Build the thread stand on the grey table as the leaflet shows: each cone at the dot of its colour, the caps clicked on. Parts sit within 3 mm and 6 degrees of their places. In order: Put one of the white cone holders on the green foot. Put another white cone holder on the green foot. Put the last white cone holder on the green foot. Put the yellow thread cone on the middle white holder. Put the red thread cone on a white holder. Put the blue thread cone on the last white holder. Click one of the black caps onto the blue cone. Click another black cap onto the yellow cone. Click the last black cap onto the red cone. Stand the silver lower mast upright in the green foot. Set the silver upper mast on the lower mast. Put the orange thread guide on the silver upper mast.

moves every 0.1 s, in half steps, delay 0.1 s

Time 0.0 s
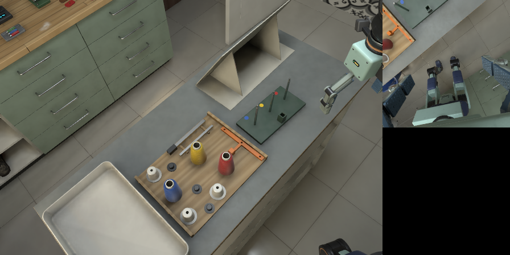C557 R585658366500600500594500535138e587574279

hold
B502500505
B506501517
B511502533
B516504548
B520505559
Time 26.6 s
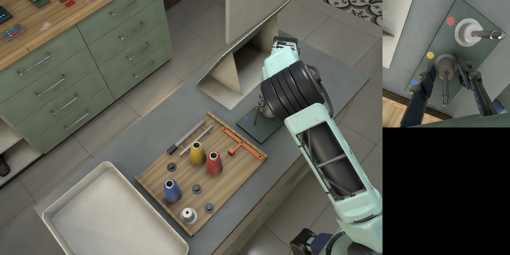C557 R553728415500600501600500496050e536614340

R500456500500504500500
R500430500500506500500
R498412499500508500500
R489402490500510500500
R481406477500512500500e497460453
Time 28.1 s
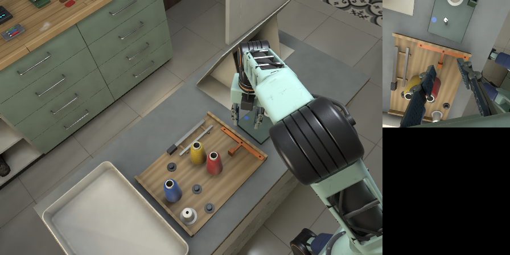C557 R522698377499600501596501471050e531589296

R432508418498508499500
R432508418500510500500
R432508418499510502500
R435508417497508501500
R436508420497508501500e490504450
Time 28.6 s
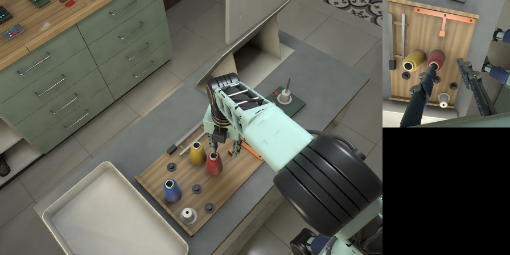C557 R503700354500600501593500462050e530587281

R434510419500510500500
R434510419500510500500
R436512420499508502500
R437522422499510502500
R439536426499512502500
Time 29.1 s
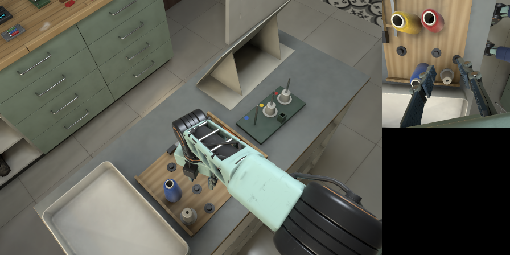C557 R485704332500600501589500454050e527590267

R453552442497510501500
R467564458497508501500e461536480
R483556480500506500500
R495538493500504500500
R500520500499502502500
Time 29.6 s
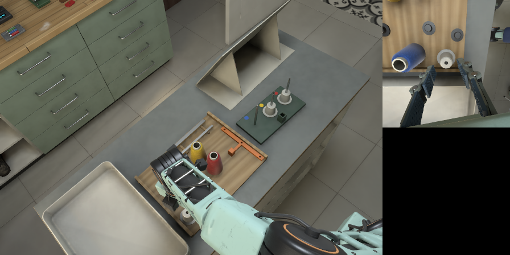C557 R475717320501600500585499447050e518598262

hold
R502500501
hold
hold
hold
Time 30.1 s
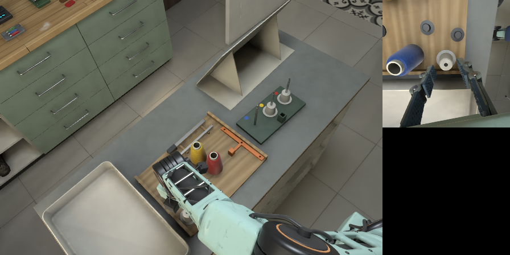C557 R475719321500600500585500447050e518598263

R500514500
R500530500
R500538500
R500536500
R500532500
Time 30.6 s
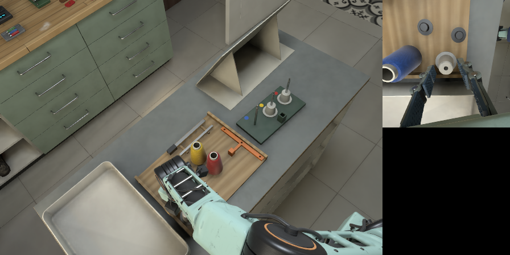C557 R475726321500600500585500447050e515601264

R500526500
R500514500
hold
hold
R500500500500500500474
hold
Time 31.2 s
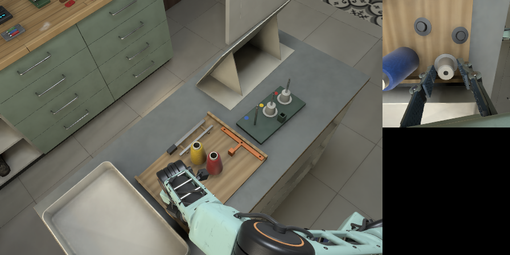C557 R475730321500600500585500447050e513603265

hold
hold
hold
hold
R500496500
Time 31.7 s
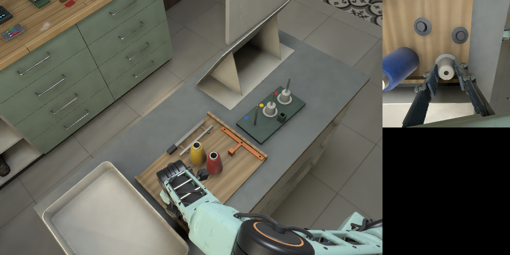C557 R475730321500600500584500447035e513603265

R499478502
R503458504
R510436512
R518422525
R532422543e537466510
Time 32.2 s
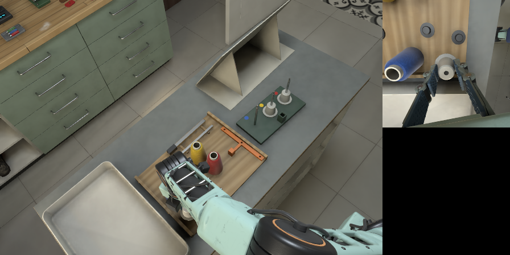C557 R477717323500600500585500447035e520596265

R544434559e530472520
R552450570e524476532
R555462576e518482539
R557468577e514486539
R559470578e511490539
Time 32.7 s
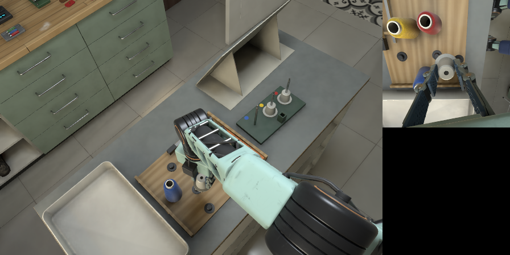C557 R492703342500600500585500447035e527590274

R559470578e510492541
R558470579e509494543
R560472580e506498546
R560474580e505500547
R560476580e502504548
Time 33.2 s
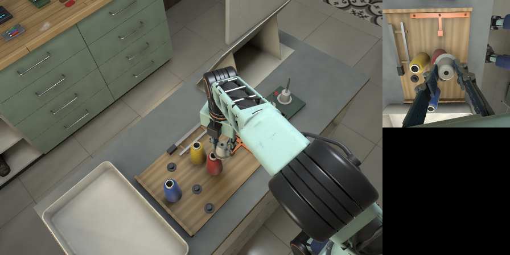C557 R508695364500600500585500447035e529588286

R562478581e500508552
R562484581
R560490580
R562494584
R561498583
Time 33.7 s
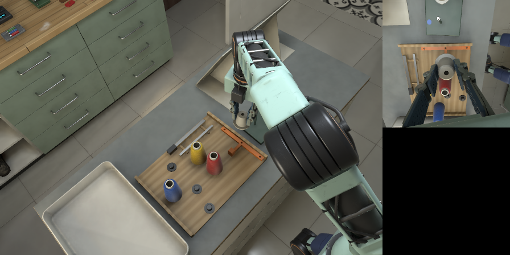C557 R526691386500600499585500447035e530592303

R555504576
R551510567e501528559
R534516547
R519518528
R510512512
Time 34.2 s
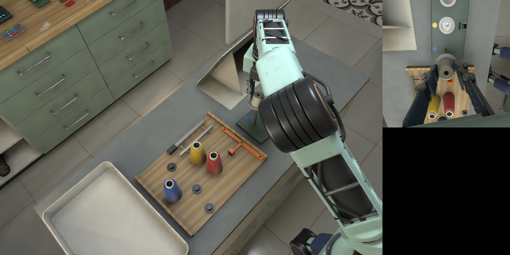C557 R537694401500600500585500447035e530598317

hold
hold
hold
R500510500
R500522500
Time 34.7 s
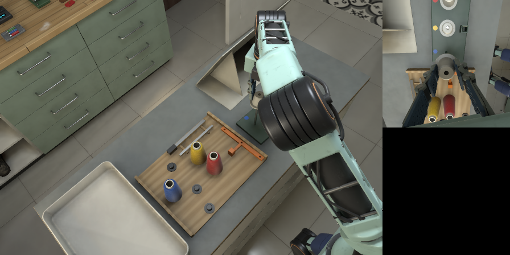C557 R537695402500600500585500447035e530598318

R500526500
R500524500
R501524498
R500524500
R500524500
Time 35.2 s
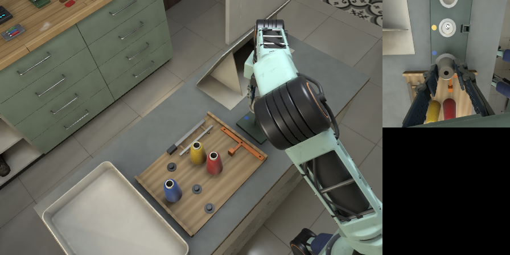C557 R537702402500600500585500447035e529601319

R500526500
R500534500
R500546500
R500556500
R500562500e485526517
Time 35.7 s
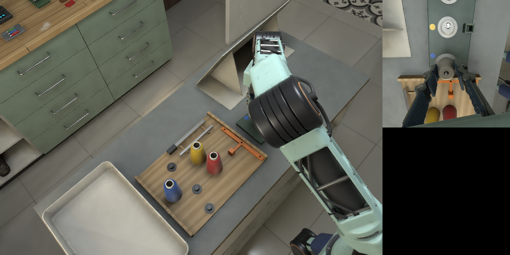C557 R537713402500600500585500447035e527605323

R501558498e485526517
R498552499
R500538500
R501526498
R501520498
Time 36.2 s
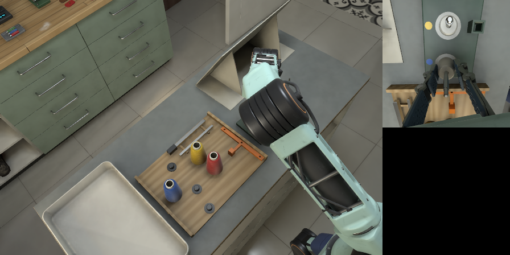C557 R537726402500600500585500447035e525610327

R500516500
R500510500
hold
hold
R500502500500500500524
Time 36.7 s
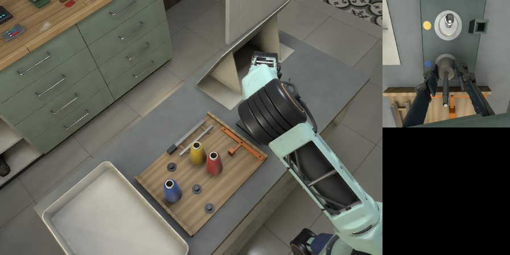C557 R537728402500600500584500447035e524611328

hold
hold
hold
hold
hold
R498488499
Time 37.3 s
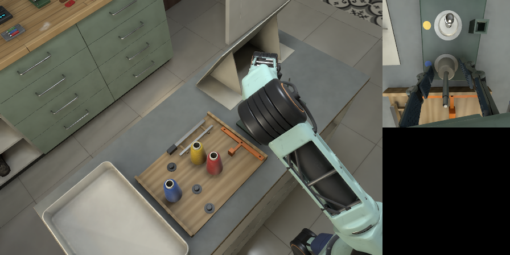C557 R537728402500600500584500446059e524611328

R498470499
R492450494
R481434488
R467432481500494500500
R455442474500482500500e496472455
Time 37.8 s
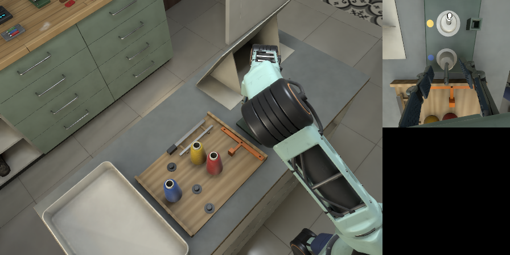C557 R534716400500600501585501447059e526604320

R443458466498472499500
R431472460498468499500
R422480455500466500500
R419486452500468500500
R417488448498468499500
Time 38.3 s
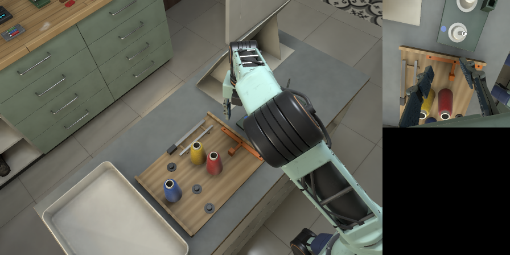C557 R516707390500600501596500472059e524599309

R416490450498468499500e486496461
R417490451500466500500e484500465
R422492455499466502500
R433494461499470502500
R445498467500474500500
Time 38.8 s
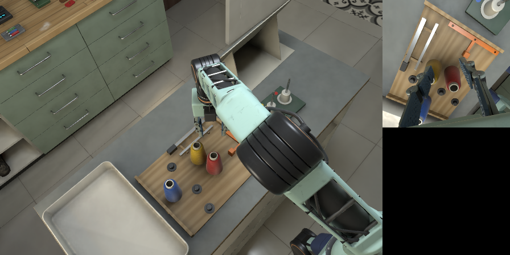C557 R494704376500600500600500503059e521598300

R457502474500482500500
R469508482
R479508489
R491504495
hold
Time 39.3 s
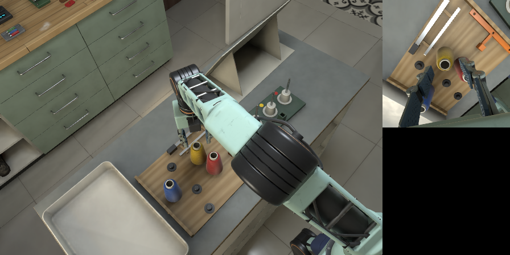C557 R485705371500600500599500514059e519599298

hold
hold
R499514502
R499528502
R499538502
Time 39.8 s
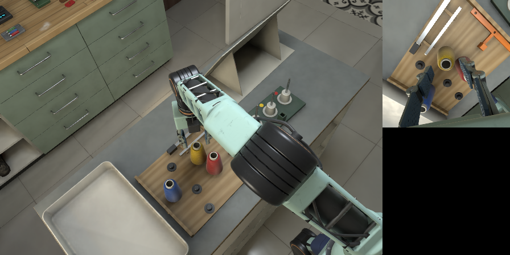C557 R485707371500600500599500514059e518600299

R500538500
R500532500
R500524500
R500512500
hold
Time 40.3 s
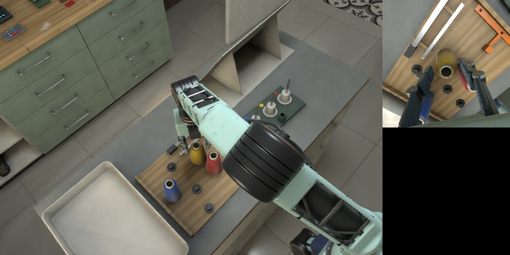C557 R485716371500600500599500513059e516603300

hold
hold
R500500500500500500475
hold
hold
hold
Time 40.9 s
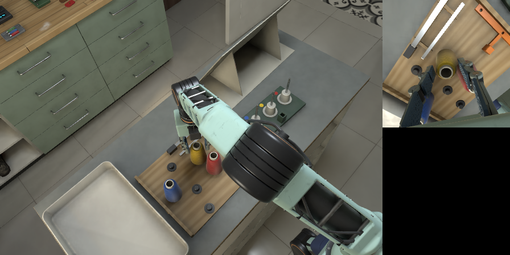C557 R485716371500600500599500513045e516603300

hold
hold
R500490500
R502468501e505490491
R509442505e515480488
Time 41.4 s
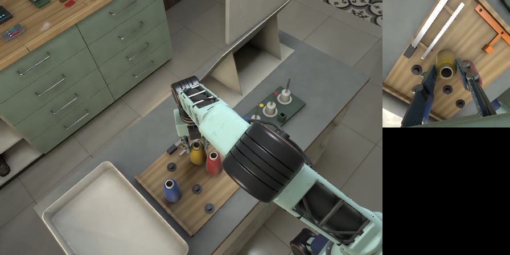C557 R485713371500600500599500513044e516602299

R519420512
R535416525
R551418536
R565430545
R574444549
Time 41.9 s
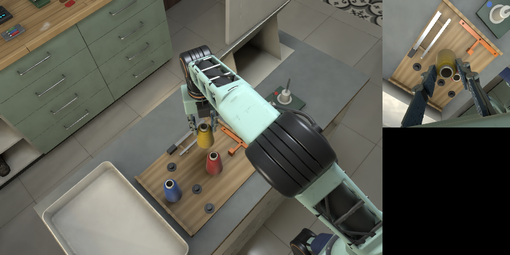C557 R496691379500600500599500513044e526593300

R577454551
R583456554e525492526
R583460554
R582466556
R583474556
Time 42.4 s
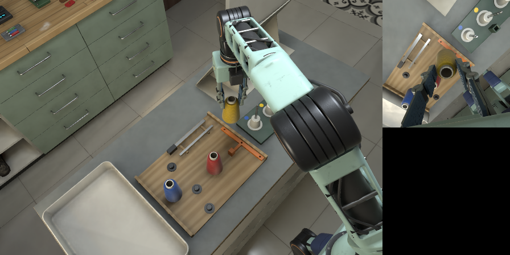C557 R519680393500600500599500513044e534591308

R588478557
R590484557
R589492559
R585500557e516520551
R579508552
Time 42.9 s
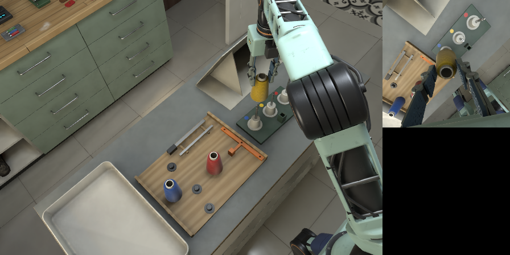C557 R543677408500600500599500513044e541594321

R562512541
R542518528
R519516515
R507508504
hold
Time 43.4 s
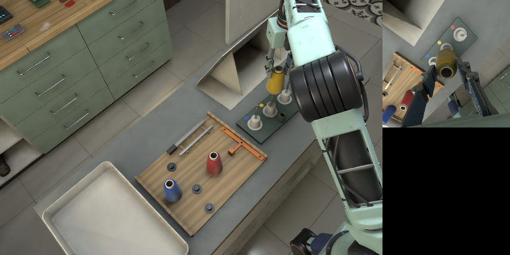C557 R553680415500600500599500514044e543597328

hold
hold
R498512499
R499526497
R501540498
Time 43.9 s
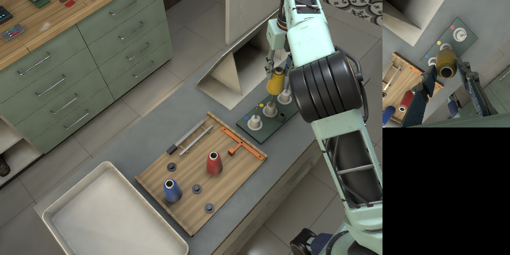C557 R553683415500600500599500513044e543597328

R500548500
R500556500
R500562500
R500566500e484522514
R500564500
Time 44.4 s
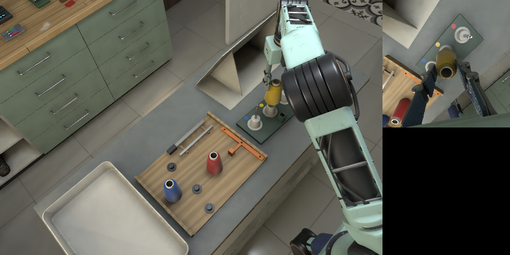C557 R553699415500600500599500513044e540602332

R500554500
R502538501
R500528500
R500522500
R501522498
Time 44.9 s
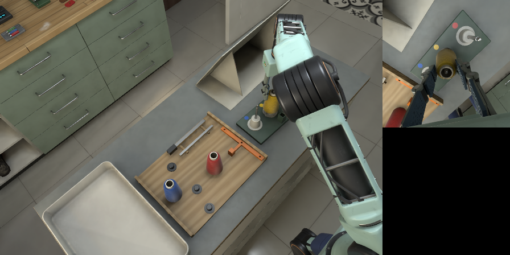C557 R553710415500600501599500513044e539606334

R501520498
hold
hold
hold
R500500500500500500515
hold
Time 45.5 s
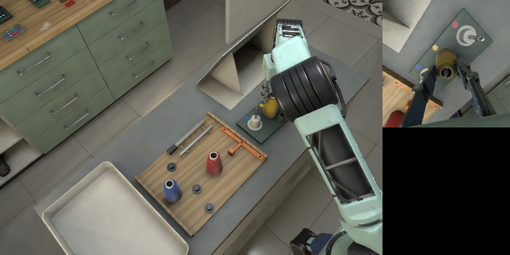C557 R553713415500600501599500513044e539606335

hold
hold
hold
hold
R498488499
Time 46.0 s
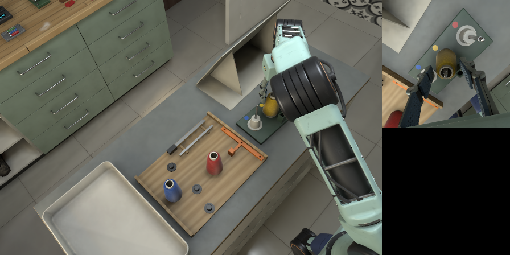C557 R553713415500600501599500513059e539606335

R496468498
R489444490
R476428476
R457432457
R437454438e482464434
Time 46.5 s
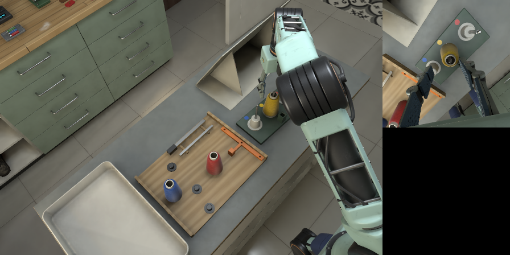C557 R548698410500600501599500513059e539598326

R428478427e477470432
R426496426e478474437
R422504424e482478439
R423508422e485482443
R423508422e488486444
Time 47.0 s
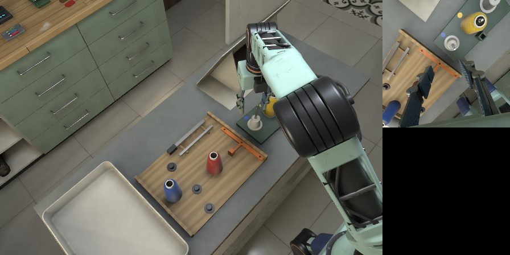C557 R527696389500600501599500513059e534591308

R423506422e489488447
R422508424
R424510425
R428514429
R433520434
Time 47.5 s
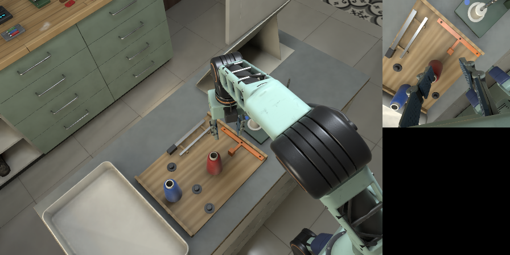C557 R506699369500600501599499513059e531589294

R446528447
R469532468
R489526487
R497512496
hold
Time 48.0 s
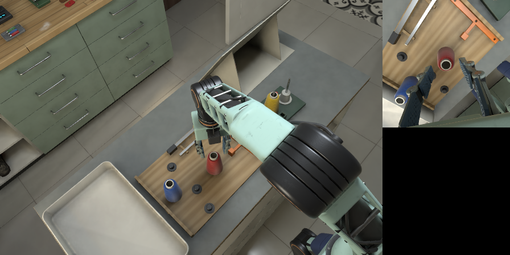C557 R498705361500600501599499513059e527590291

hold
hold
R500514500
R500528500e482514504
R500536500
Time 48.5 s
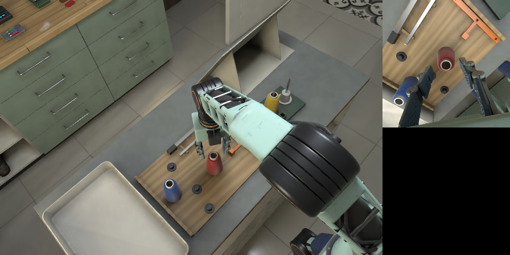C557 R498708361500600500599500513059e526592292

R500536500
R501532498
R500524500
R500512500
hold
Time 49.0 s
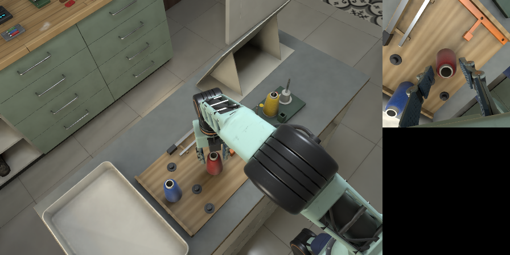C557 R498716361500600500599500513059e523594293

R500500500
hold
R500500500500500500475
hold
hold
hold
